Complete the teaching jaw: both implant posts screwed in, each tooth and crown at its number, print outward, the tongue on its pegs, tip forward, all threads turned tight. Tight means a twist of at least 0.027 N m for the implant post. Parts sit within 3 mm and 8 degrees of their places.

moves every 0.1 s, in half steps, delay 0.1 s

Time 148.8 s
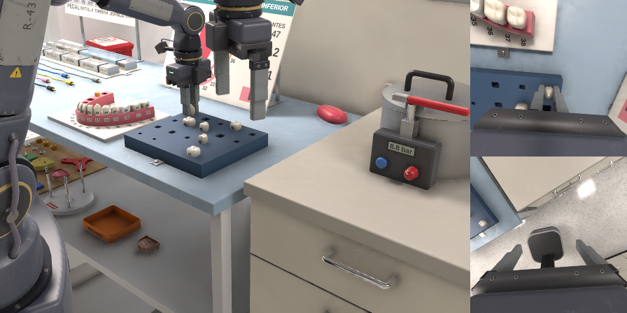C525 R500565435500600500541500409110e457485373 L472617567500600500567500575017e413529525

L499458498
L489428500500502500500
L467408502500508500500
L434410507500518500500e438442493
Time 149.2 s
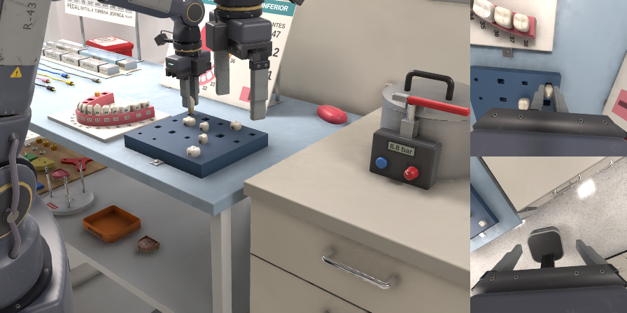C525 R501565435500600500541500409110e457485373 L472610567500600500567500574017e411525523

L402434511500528500500e416444499
L380462515500536500500
L371486516500540500500
L370496516499540503500
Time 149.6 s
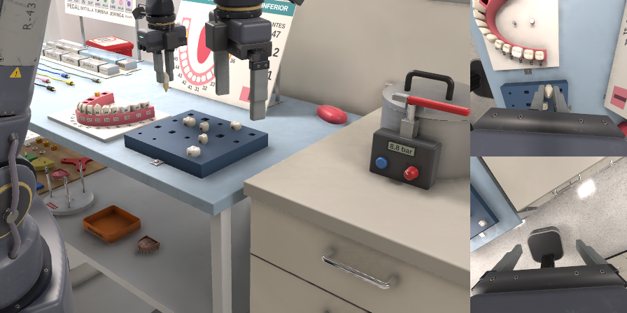C525 R500565435500600500541501409110e457485373 L454596569501600501579499561017e395513522

L370498516499540503500
L371498516500540500500
L371500516500540500500
L375508514500536500500
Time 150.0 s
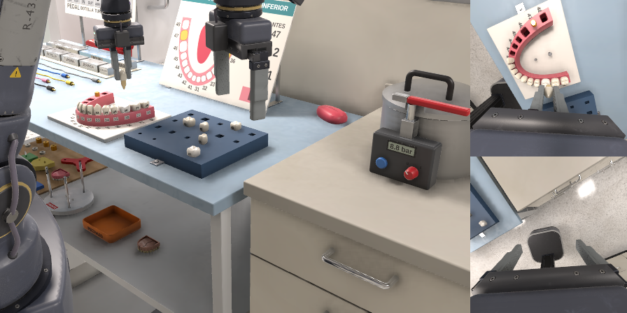C525 R500565435500600500541501409110e457485373 L430596573500600500592500539017e378506519

L384524515500532500500e443496496
L406538511500526500500e456506503
L443546506501514502500e479514512
L473542502501506502500
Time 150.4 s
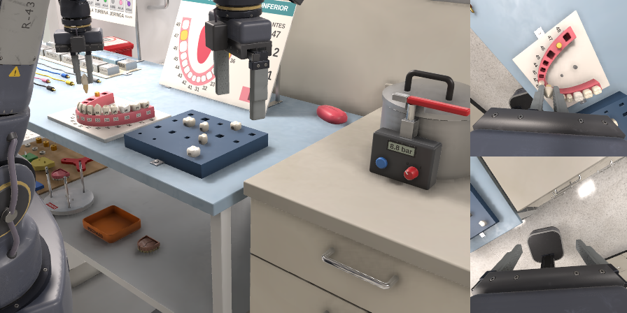C525 R500565435500600501541501409110e457485373 L404600576501600500599499513017e366505517

L493524498
hold
hold
hold
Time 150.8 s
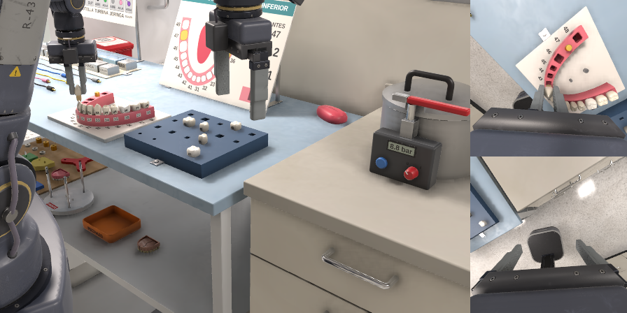C525 R500565435500600500541500409110e457485373 L400606576500600500599500511017e366506519

L499508498
L501520497
L500528496
L500526496
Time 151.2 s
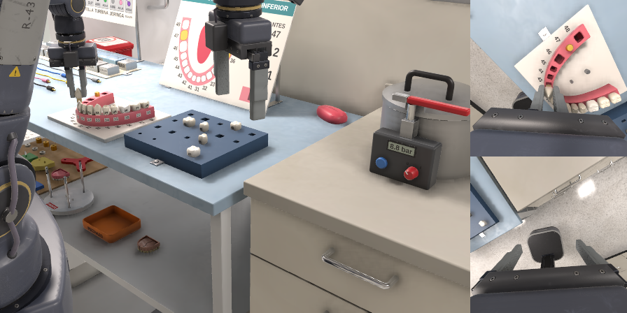C525 R500565435500600500541500409110e457485373 L401608577500600500599500511017e366507520

L499524498
L497520499
L497514499
L499508496
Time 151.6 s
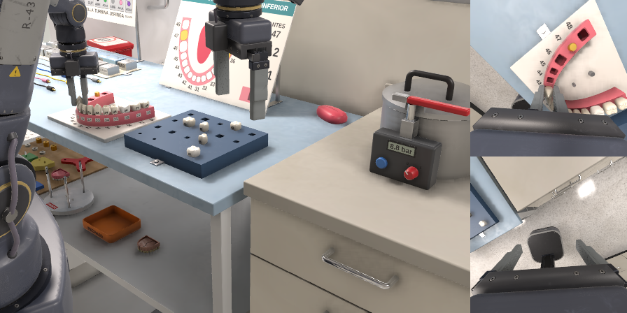C525 R500565436500600500541500409110e457485373 L401614576500600500599500511017e367510522

L499504498
L499502498
hold
hold
L499498498
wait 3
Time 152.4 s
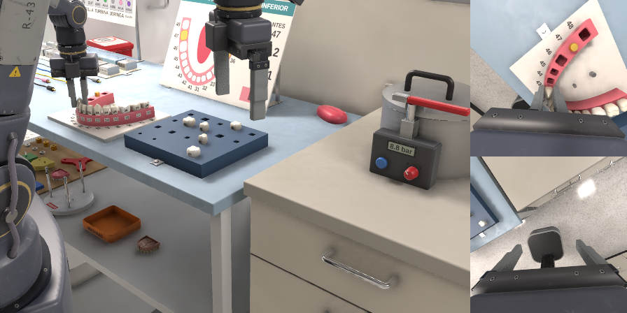C525 R500565435500600500541500409110e457485373 L401615576500600500599500511017e367510523

L499498498500500500510
L499498498500500500509
hold
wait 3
L499488498
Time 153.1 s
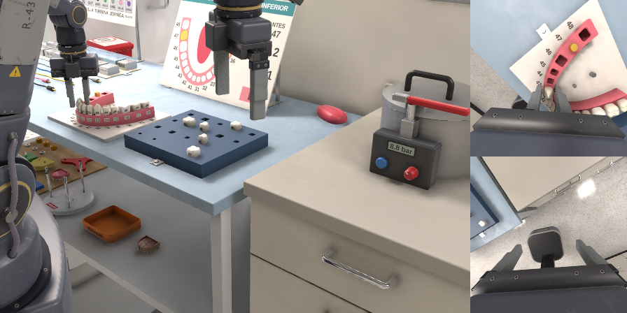C525 R500565435500600500541500409110e457485373 L401615577500600500599500511026e367510523

L500466496
L512442487500498500504
L539430468500494500500
L569440451500488500500
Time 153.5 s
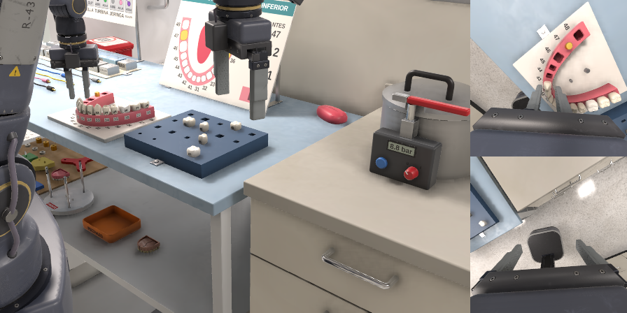C525 R500565436500600500541500409110e457485373 L401609576500600500599500511026e367507520

L588462438500480500500
L598482430500474500500
L600494429500472500500
L601498428500472500500e542498497
